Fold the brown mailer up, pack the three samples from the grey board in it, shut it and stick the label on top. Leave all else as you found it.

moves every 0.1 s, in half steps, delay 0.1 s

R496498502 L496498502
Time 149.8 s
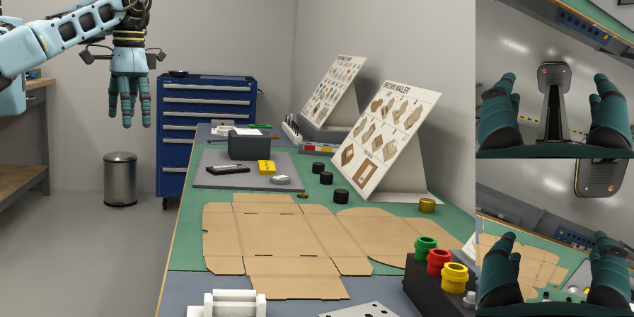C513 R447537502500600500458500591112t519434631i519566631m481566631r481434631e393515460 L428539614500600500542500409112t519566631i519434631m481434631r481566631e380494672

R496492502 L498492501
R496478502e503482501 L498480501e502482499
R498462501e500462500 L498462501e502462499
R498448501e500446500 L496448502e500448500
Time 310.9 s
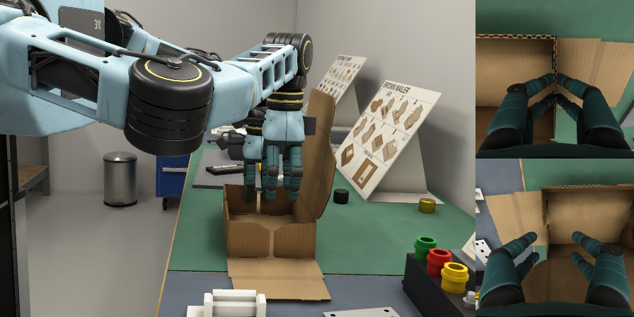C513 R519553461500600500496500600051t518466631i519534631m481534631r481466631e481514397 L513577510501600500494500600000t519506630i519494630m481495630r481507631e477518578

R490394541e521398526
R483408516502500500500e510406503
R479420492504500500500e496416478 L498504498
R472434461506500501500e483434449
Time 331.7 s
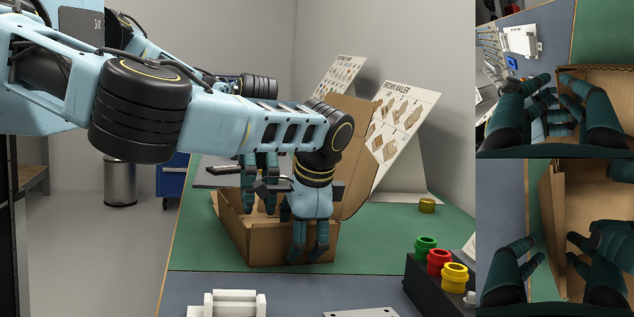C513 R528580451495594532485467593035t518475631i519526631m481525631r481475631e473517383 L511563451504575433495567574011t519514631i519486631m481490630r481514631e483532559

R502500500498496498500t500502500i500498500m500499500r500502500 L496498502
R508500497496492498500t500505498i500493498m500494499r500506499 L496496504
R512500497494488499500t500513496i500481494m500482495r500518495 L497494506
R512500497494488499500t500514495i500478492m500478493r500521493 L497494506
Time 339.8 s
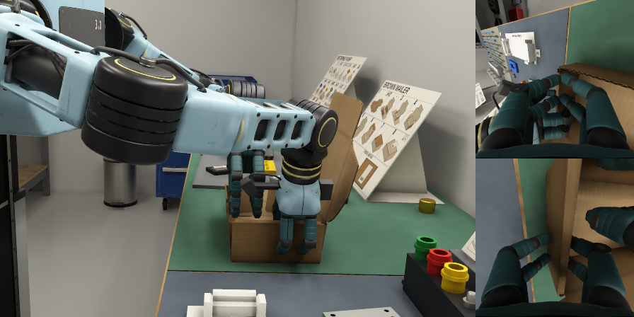C513 R524580451498596529492470595010t518486627i519512627m481514627r481486627e472517381 L505564454504572431496569572003t519514631i519495628m481494628r481515631e479533564

hold
Ri500498500r500502500
hold
Ri500499500
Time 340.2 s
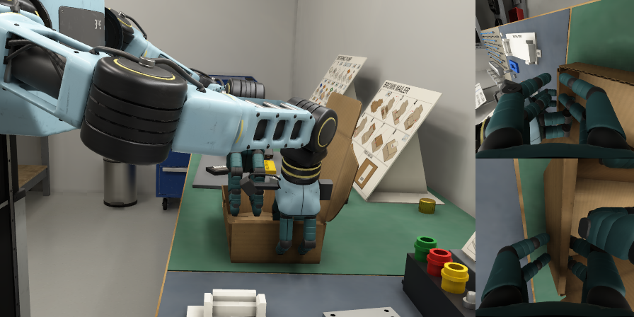C513 R524580451498596529492471595010t518486627i519511627m481514627r481486627e472517381 L505564454504572431496569572011t519514631i519487631m481487631r481514631e479533564

L498500498
hold
hold
Rr500501499
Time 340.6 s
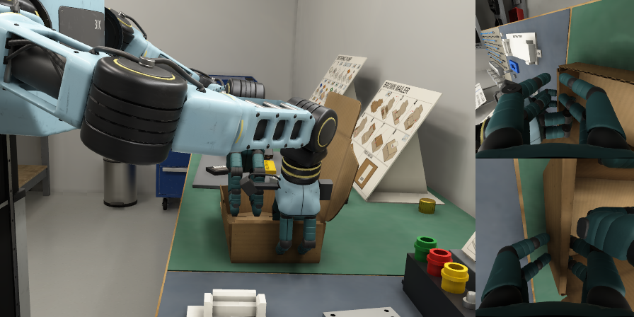C513 R524580451498596529492471595010t518486627i519512627m481514627r481487628e472517381 L505564453504572431496569572011t519514631i519486631m481487631r481514631e480533564

Ri500500499
hold
hold
Rt500489502i500514502m500511502r500487502 L496498504
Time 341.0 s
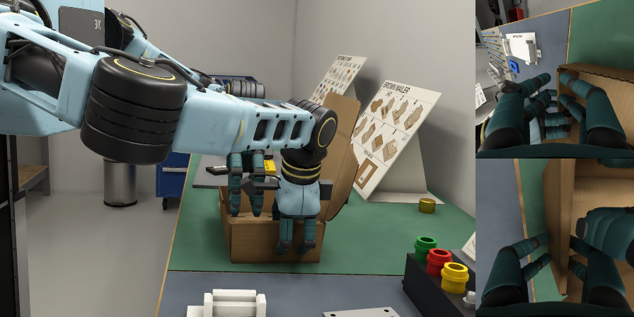C513 R524580451498596529492471595011t518486627i519512627m481514627r481487627e472517381 L505564453504572431496569572011t519514631i519486631m481487631r481514631e480533564

Rt500486503i500520503m500514503r500482503 L495494509
Rt500487503i500517504m500514503r500484504 L491490513
Rt500493502i500509502r500491502 L489488515
Rt500496501m500505501 L489490515
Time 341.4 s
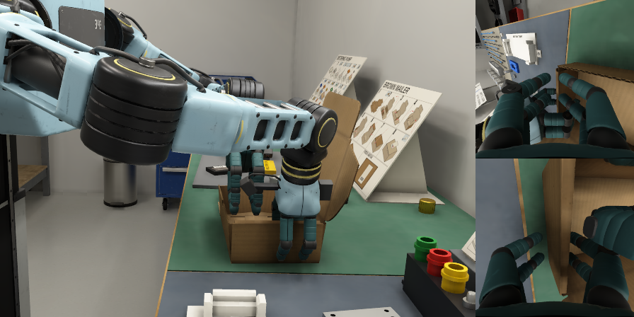C513 R524580451498596529492470595041t518472630i519529630m481527630r481471630e472517381 L505563455504572431496569572011t519514631i519486631m481487631r481514631e479532565

L491490515
hold
hold
Rm500501500
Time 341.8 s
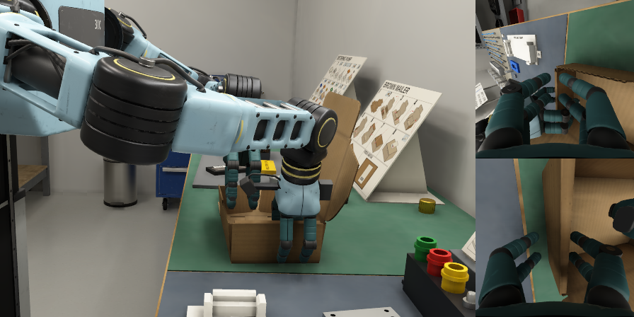C513 R524580451498596529492470595045t518469631i519530631m481530631r481469631e472517381 L504562457504572431496569572011t519514631i519486631m481487631r481514631e478532567

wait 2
R492496499496500498500t500502500i500497500m500496500r500503500 L503476534t500504500i500495500m500495500r500504500
R488494497490498499500t500509499i500487498m500486498r500513498 L509454569t500506500i500494500m500494500r500505500
R483492496486498499500t500505500i500496500m500495500r500504500 L514434599500498500500t500508500i500492500m500492500r500508500
R482492498486498499500t500509501i500492501m500492501r500508501 L515430611t500505500i500495500r500505500
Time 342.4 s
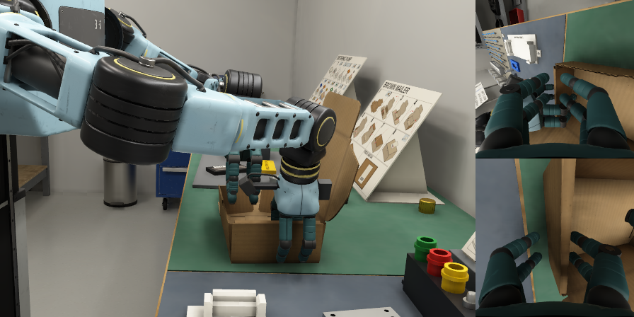C513 R523579451498596527491473596034t518474631i519524630m481524630r481476630e473516381 L505558462504572431496569572020t519518631i519482631m481482631r481518631e476528574

R482492498486498497500t500504501i500498501m500497501r500502501 L515428613t500507500i500492500m500492500r500508500
R483494496486498497500t500505500i500496500m500496500r500504500 L515428613498498500500i500495500r500505500
R488496497490498499500t500506500i500495500m500495500r500505500 L515428611t500508500i500491500m500491500r500509500
Rt500506500m500495500 L517430613t500505500i500495500m500495500r500505500
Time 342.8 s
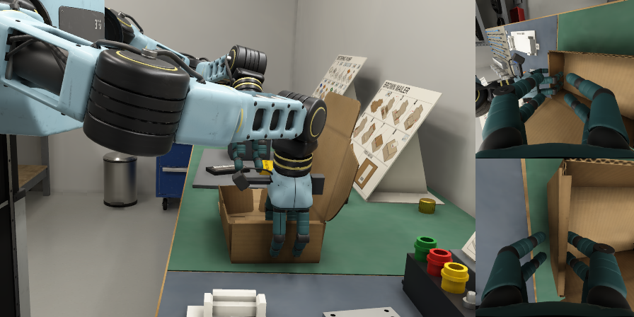C513 R521578451499598520490480597026t518480631i519521631m481520631r481479631e473515381 L507548478505572431495570572034t519525631i519475631m481475631r481525631e470522583

Rt500506500i500496500m500495500r500504500 L517438615t500507500i500492500m500492500r500508500
Rt500506500i500496500m500495500r500504500 L517448617500498500500
R498500498t500506500i500496500m500495500r500504500 L516464621m500496500
Rt500506500i500496500m500495500r500504500 L514476625
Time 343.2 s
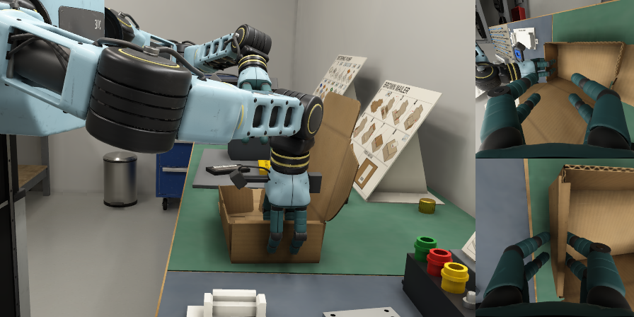C513 R520578450499598518490482598013t518487631i519516631m481515631r481484631e473514381 L510538496506571430495570571049t519533631i519468631m481468631r481532631e460513593

Rt500501499i500496500m500499499r500504500 L510492628500498500500
Ri500501500m500500499r500504500 L508508628
Ri500501500r500504500 L504524624
R498500498502500500500r500505500 L497538619500498500500
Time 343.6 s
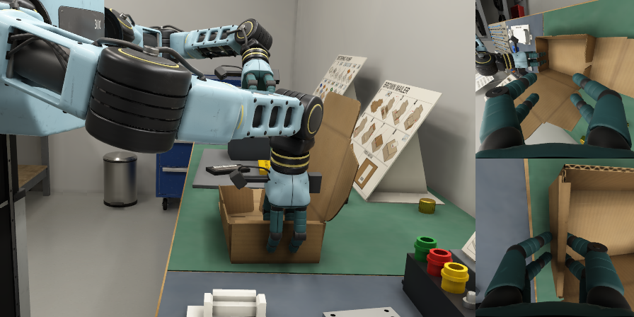C513 R520578450499598518489482598009t518489631i519514631m481514631r481488631e473514381 L512536516507571430494570571052t519534631i519466631m481466631r481534631e447503600

R499502494512500501500t500505498i500492497m500492497r500507497 L489554612
R499504488524500504500t500513494i500479490m500479490r500519490 L482568604
R498506482535500505500t500520489i500468482m500469482r500529481 L478578601
R498504480539500504500t500520488i500468480m500468480r500530479 L475584599
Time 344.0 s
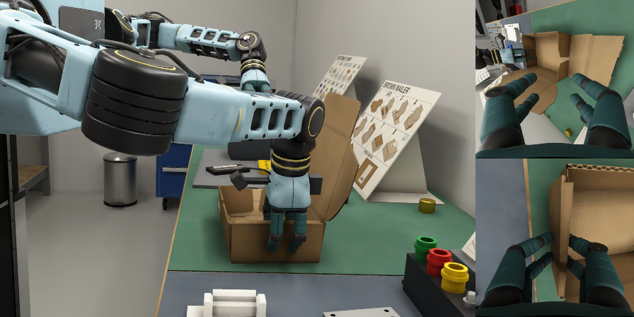C513 R520579450498597522490478597005t518491630i519513630m481513631r481492630e472515380 L512544535507571430493571570052t519534631i519466631m481466631r481534631e437494602

R500504480541500504500t501519489r500528481 L475586597
R500504482538500502500t501518490m500468480 L476584587
R501504488528500501500 L484576540
R499502492t500518490 L494564482
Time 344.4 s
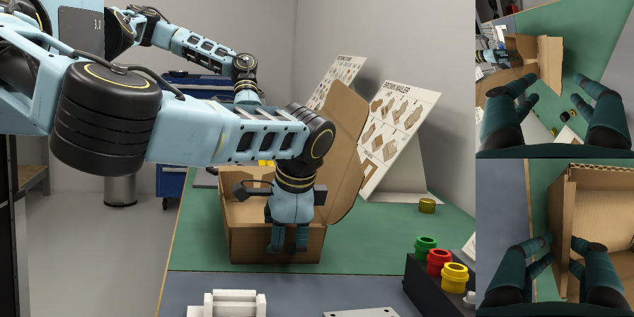C513 R521579447495590544490455589003t519493629i519512630m481512630r481493629e465519373 L508559552508571430493571570052t519534631i519466631m481466631r481534631e434491602

L502558436
Rt500514493i500475486m500475486r500522487 L506552421
Rt500505498i500491496m500491496r500508496 L504536439
Rt500499500i500501500m500501500r500499500 L501518466
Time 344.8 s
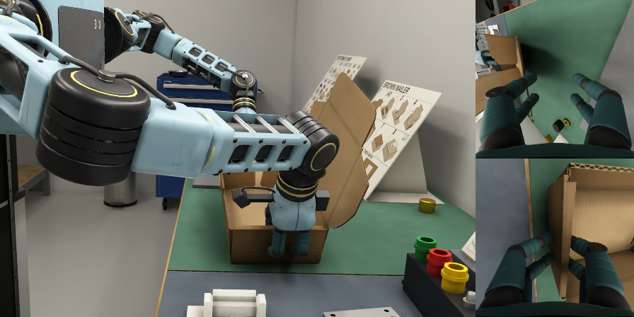C513 R521579447495587548490452587004t518493629i519512630m481512630r481493629e464520372 L508569544507571430493570571052t519534631i519466631m481466631r481534631e438497602

Rt500497500i500503500m500503500r500497500 L499504486
Rt500495500i500505500m500505500r500495500
Rt500480501i500517500m500517500r500480501
Rt500472501i500525499m500525499r500471500
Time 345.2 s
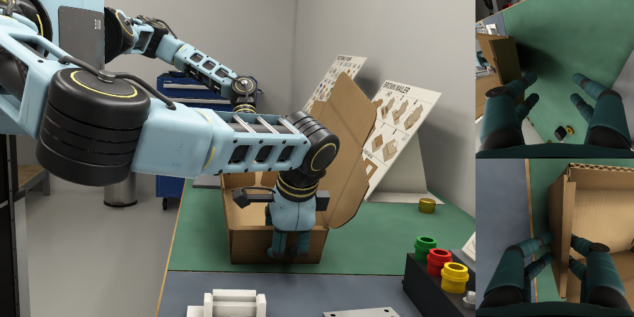C513 R521579447495587548490451587011t518489629i519516631m481516631r481489630e464520372 L508570541507571430493570571052t519534631i519466631m481466631r481534631e438498602

Rt500479501i500525499m500525499r500477501
Ri500520498r500488500
Rm500504500
Ri500499500m500497500
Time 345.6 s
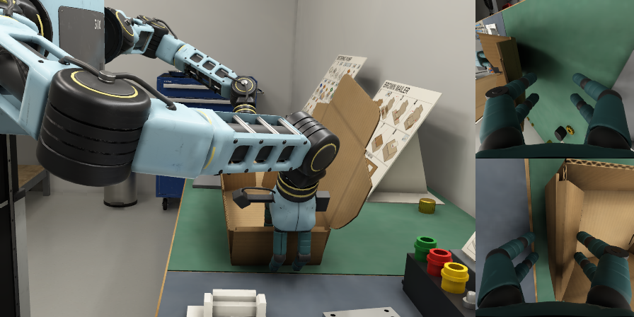C513 R521579447495587548490451587065t518464631i519544630m481543630r481464631e464520372 L508570541507571430493570571052t519534631i519466631m481466631r481534631e438498602

R498498500490500499500i500492501m500495501
R498498502478500498500i500491501m500495501e522480516
R496494517465500495500i500494501m500495501
R495492531457500496500
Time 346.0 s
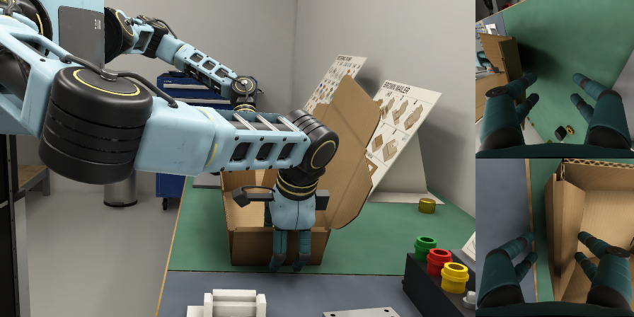C513 R521579447496590543490457590060t518463631i519540630m481539631r481463631e467518374 L508570541507571430493570571052t519534631i519466631m481466631r481534631e438498602

R494492541455500494500
R496496539459500496500
R495506531467500495500
R496514520476500496500m500501500 L498498498502500500500
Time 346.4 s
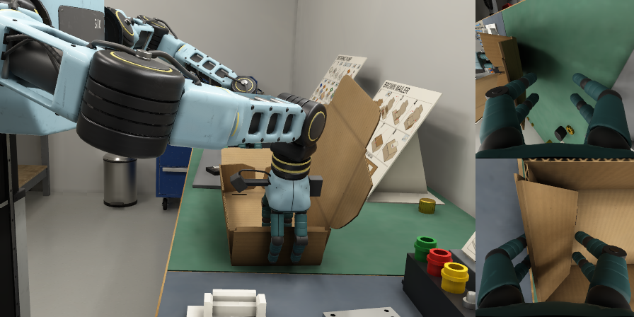C513 R520579452498597523489477597058t518463631i519537631m481537631r481463631e473515381 L508570541507571430493570571052t519534631i519466631m481466631r481534631e439498602

R495516515480500498500 L498498498504500500500
R495516511480500498500 L498498498508500501500
R497514508480500498500m500500499 L500496496508500501500
R497512508478500498500 L499494492510500501500
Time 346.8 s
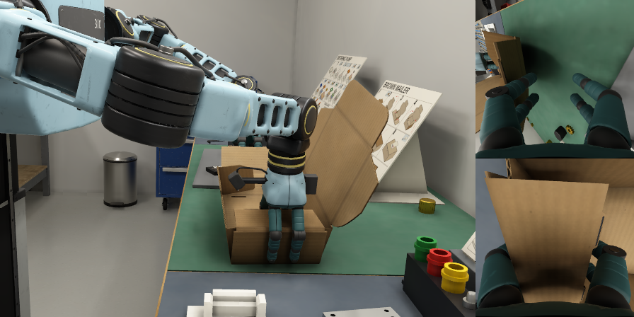C513 R520581455499599510489490599059t518463631i519537631m481537631r481462631e477514387 L508570541507572431493569572052t519534631i519466631m481466631r481534631e438498602

R497512508478500498500 L500492484510500501500m500499500
R497512506478500498500 L500490478512500501500
R496512504480500498500 L501486470512500501500
R496510504482500498500t500501501m500500501r500502501 L502482462512500501500
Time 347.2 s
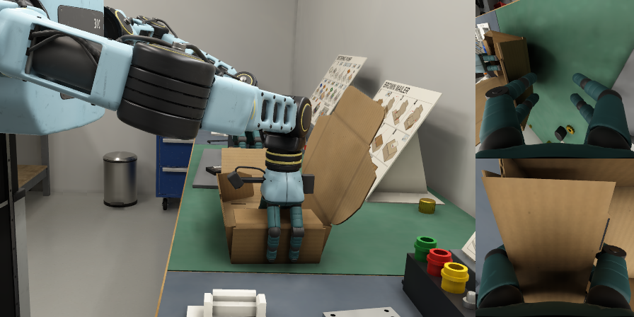C513 R520582456500600498489502599059t518463631i519537631m481537631r481462631e479513393 L509569540507576435492565576052t519534631i519466631m481466631r481534631e439498602

R496510502486500497500 L503478451510500501500
R498510502488500497500 L505474443512500501500
R498508500 L506468433512498501500
Rr500502500 L505462423514500501500
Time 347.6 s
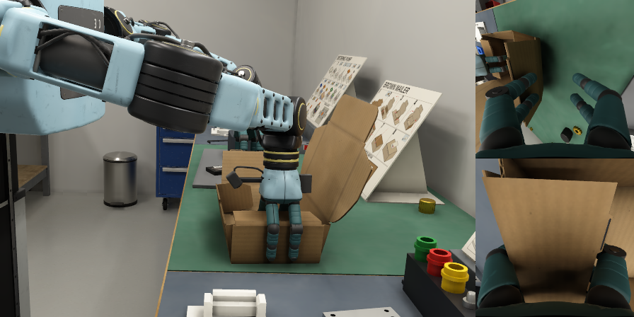C513 R520583456502599487489513599059t518462632i519537631m481537631r481463632e481512399 L509566532506581441492559580052t519534631i519466631m481466631r481534631e442502601

L507464411518500502500e562548478
L509466407520500502500m500499500e575554469
Rt500502500 L507476427518500500500
Rt501502500 Li500499500
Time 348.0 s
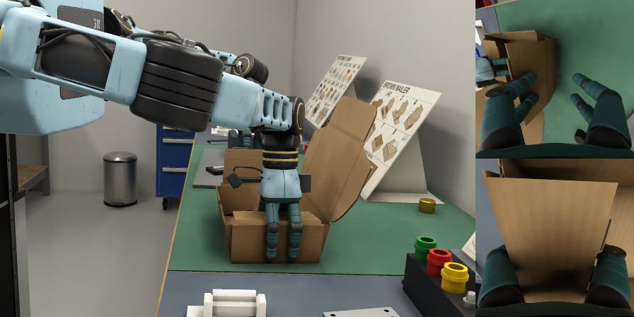C513 R520583457502599486489514598058t518463632i519537631m481537631r481463631e481512399 L511561519505586449491551586051t519534631i519466631m481466631r481534631e452510597

Rt501501499 L500494482
L499498494500500500500m500498500
Rt500501499
Rm500501500
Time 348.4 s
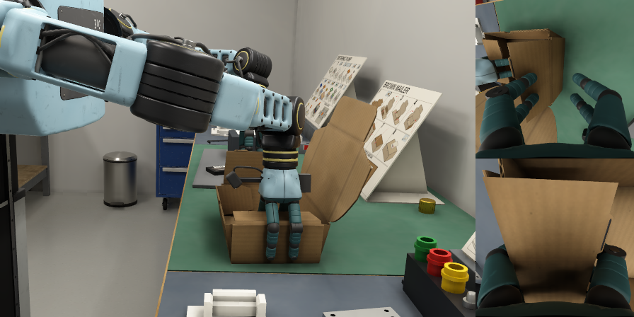C513 R520583457502599486489514598058t519463631i519537631m481537631r481463631e481512399 L511560516505588452491548587051t519534631i519466631m481466631r481534631e454511596

Rt499501500 L497494506
Ri500500501r500501499 L496484520
L493468533t500497500i500504500m500503500r500496500
L494452539t500494499i500509499m500509499r500490498
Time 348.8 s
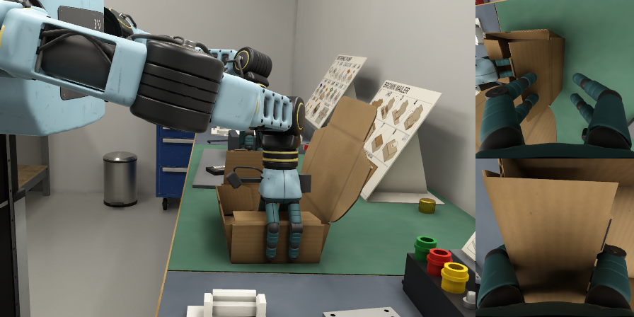C513 R520583457502599487489513599058t519463631i519537631m481537631r481463631e481512399 L511558517505587452491549587052t519534631i519466631m481466631r481534631e452509598

L495438533t500488498i500519497m500519497r500481496
L496428522502500500500t500480495i500529491m500529491r500471491
R498508498498500500500 L498440504510500501500t500481495i500526491m500527491r500474491
Rt500500501i500501500r500502500 L500472482520500504500t500504502i500491503m500492503r500509503
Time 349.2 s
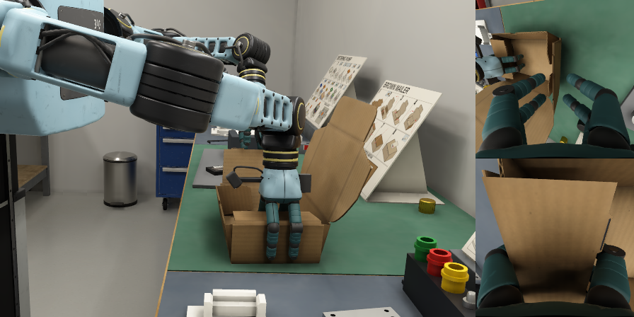C513 R520583457502599487489513599057t518463631i519537631m481537631r481463631e481512399 L510549523506588452491548587012t519517628i519488627m481488627r481511626e450505599

L502510462531500505500m500482506
L505538447539500504500
R498508496t500501500r500502501 L506552441545500504500
L506558437547498504500
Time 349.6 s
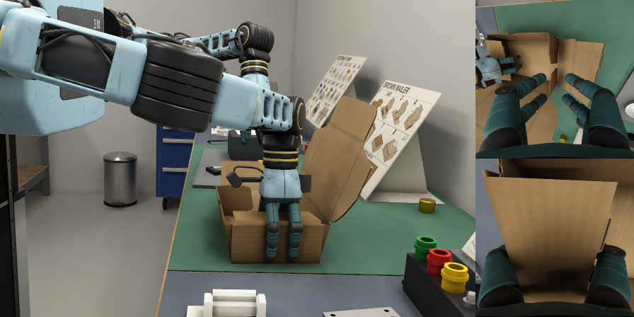C513 R520583457502599486489514598058t518462631i519536631m481537631r481463631e481512399 L511549519503593464490536593030t519524631i519478631m481478630r481522630e458510595

L506560435547498504500t500501500
L504562435547498504500
Ri500501501 L503552445540500502500
hold
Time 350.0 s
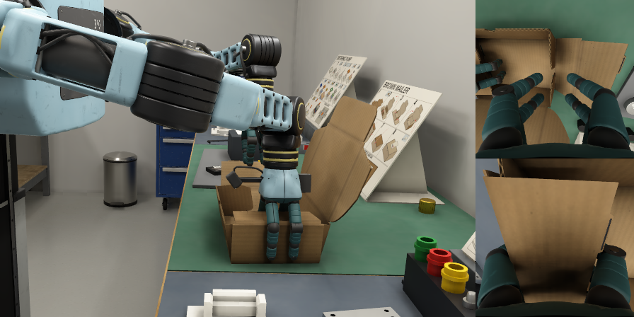C513 R520583457502599486489514598058t518463631i519537631m481537631r481463631e481512399 L512559510501599489489511599034t519525631i519475631m481475631r481525631e474518581

Rm500499500 L500514482
Ri500501501m500499500r500501500
hold
hold
